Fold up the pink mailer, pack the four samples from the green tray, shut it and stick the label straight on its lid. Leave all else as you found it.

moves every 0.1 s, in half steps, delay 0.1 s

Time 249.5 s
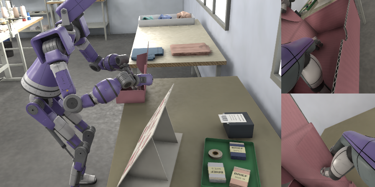C526 R501665638505543590600500494005t516527624i521546624m504547624r487547622e406670574 L474701668502600498448503585096t515537605i521370606m504372609r487369604e412674741

Rt501516496 Lm499510506
Rt500513497i499494497m500498500
Rt500509498i500496498 Lm499509506
Rt500506499i500497499m500499500 Lm499509505
Rt500502500i499499500
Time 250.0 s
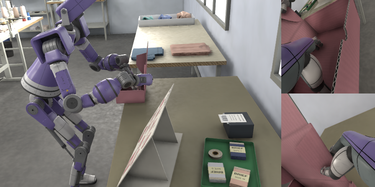C526 R500665638505543590600500494004t515527624i521546624m504545624r488547622e406670574 L473701668502600498448503585096t515537605i521370606m504371609r487369604e412674741

Rt500499500i499500500m501500500r500501500 Lm500508505
Ri500501500m500501500r500502500
Rt500499499i500503500m500503499r500503500 Lm500507504
Rt500499499i500504500r500503500
R502502500t500497499i500508500m500508500r500507500
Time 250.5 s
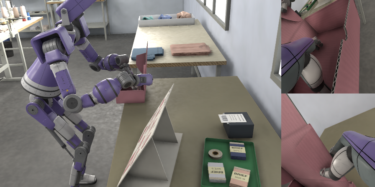C526 R501665638505543590600500494008t515523624i520545624m504547624r488549622e406670574 L473701668502600498448503585096t515537605i521370606m504371609r487369604e412674741

Rt500492500i500524501m500517502r500519501 Lm499506504
Rt500487500i500527500m500521502r500522501
Rt500481500i500525501m500522501r500521500
Rt500483499i501516500 Lm499505504
Rt500488499m500512500r500510499
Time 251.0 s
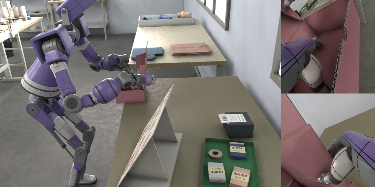C526 R500665638505543590600500494053t515505624i520575625m504572626r487574623e406670574 L473701668502600498448503585096t515537605i521370606m504371609r487369604e412674741

Rt502495499
R498502498t502499500
R495502493t502502501 Lm499504503
R488504484t501504501
R483508474t500506501
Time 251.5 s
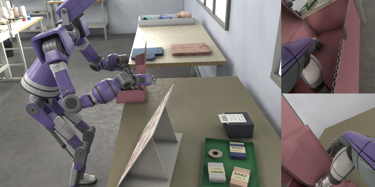C526 R499665637505543590600500494068t516498624i521580625m504580626r487581622e405670574 L473701668502600498448503585096t515537605i521370606m504371608r487369604e412674741

R486510456500498500500t499506500 Lm499504503
R488508442t499506500 Lm499503503
R490506436494494499500t499504500
R488504440490488497500t499503501
R484498453485482494500t499503501
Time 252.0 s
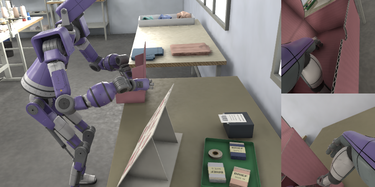C526 R495667623503545589600499498060t515505624i521580625m504580626r487581622e399667567 L473701668502600498448502585096t515537605i521370606m504371608r487369604e412674741

R480496467480478495500t500504500
R475490476477474493500t500505500 Lm499502504
R472490480477474493500t500505500
R472490482477474493500t500504500 Lt501494505
R470492484477472493500 L502522502m499502503
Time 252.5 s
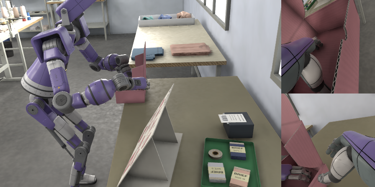C526 R487665615488561578598494519054t515511625i521580625m504580626r487581622e400660559 L473701668502600498448503585096t515537606i521370606m504370609r487369604e412674741

R470492484475472493500 L510522501
R470490482475472493500 L520520501
R470490484476472495500 L534520501m499504503
R470490484476472495500 L548520500
R470490484477474493500 L560520502503498504500t498494505m498506504
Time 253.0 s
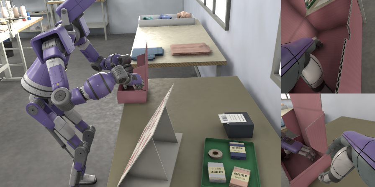C526 R478663610475578558589495545052t515513625i521580625m504580626r487581622e401653553 L478702667501600499448502585096t517537605i521370606m505367607r487369604e415673739

R470486482477478491500 L566520503t497494505m497507504
R471478476482484487500 L570520501m497508505
R474470466486492484500 L570518501502498502500t496493505m497509505
R478458457492504481500e451476473 L566518503t495493505m497510505
R482450451499514476500 L558518502
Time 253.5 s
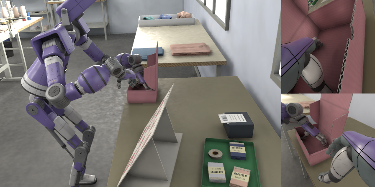C526 R470658602479589540582494558052t515513625i521580625m504580626r487581622e398645547 L496702667501600499447501585096t517537605i521370606m505366607r487369604e427670733

R483444447504518472500 L546518502m497510506
R483440445506520473500 L532518502m497510506
R483440443506522473500 L516520504t497493505m497511506
R483442445504522472500 L503520504504498503500
R483440443504522472500
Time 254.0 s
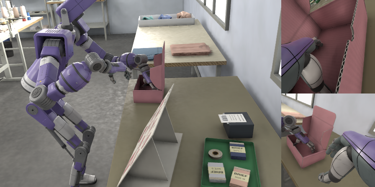C526 R466642588510589544586470541052t515513625i521580625m504580626r487581622e381645545 L504702666501600499447502585096t514537605i521370606m504368607r487369604e433667729

R483442443504522472500 L497520506m498511506
R483442443504522470500
R485442446504522470500 Lt499493506
R485442448506522473500 Lm498512507
R485444448506520473500 Lt500493506
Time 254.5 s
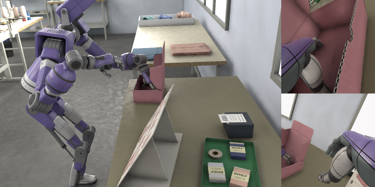C526 R462625573543581541581446522052t515513625i521580625m504580626r487581622e374654551 L504702666502600499446502584096t513537605i521370606m503368607r487369604e433667729

R486448452503520474500 Lm498513507
R489458460503516478500 Lt500494505
R494470471502512484500 Lt501494505
R498482482501508490500 Lm499514506
R501492490 Lm499514507
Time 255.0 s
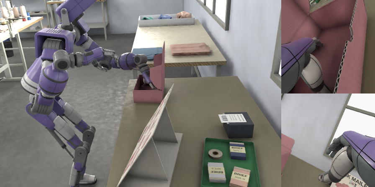C526 R459613562563569536571430509052t515513625i521580625m504580626r487581622e374659555 L504702666502600499447502585096t514537605i521370606m503368607r487369604e433667729

R502498498
Lm499515507
hold
hold
Lt501493506
R504502501 Lm499516507
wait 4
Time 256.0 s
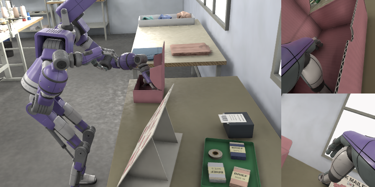C526 R459613562564568535570429508052t515513625i521580625m504580626r487581622e374659555 L504701666502600499447502585096t515537606i521370606m504371608r487369604e433667729

Lt501493505
B501498500
Lm499512506 B502497500
R504502499 Lm500511506 B503497500
Lm500509506 B503496500
Lm499507506 B504495500
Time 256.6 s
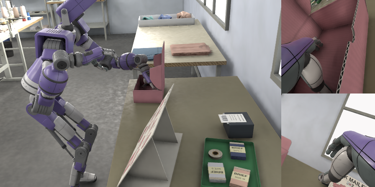C526 R460613561564568535570429508052t515513625i521580625m504580626r487581622e375659555 L505701666503600498447503584096t515537605i521370606m504375609r487369604e433667729

Lm499506506 B504495500
Lm499505505 B505494501
Lm499504504 B505494501
Lt500494505m499503504 B506493501
Lm499502504 B506493500
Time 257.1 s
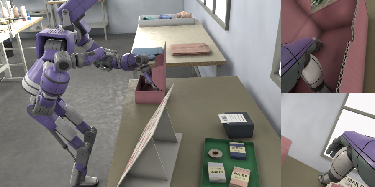C526 R462613558564568535570429509052t515513625i521580625m504580626r487581622e377659552 L507701663503600498446503584096t516536606i521370606m504374610r487369604e435667726

Lm499501503 B506492500
B506492500
Lt500495504m500501502 B507492501
Lm500500502 B507492501
Lm500499501 B507491501
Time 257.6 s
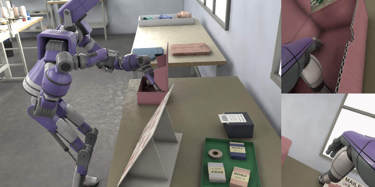C526 R465613553564568535570429509052t515513625i521580625m504580626r487581622e380659547 L510701659503600498446503584096t515536606i521370606m504373610r487369604e438667722

Lm500499501 B506491501
Lm500500501 B507491501
B507492500
B507492500
Lm500505504 B506492501
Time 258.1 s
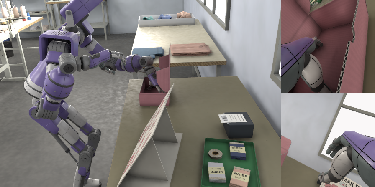C526 R469613549564568536570429509052t515513625i521580625m504580626r487581622e384659542 L514702654502600499446501584096t515537605i521370606m504366607r487369604e442667717

B505493501
Li500500501m500507505 B505493501
B505493500
Lm501508505 B505494500
Lm501509505 B505495500
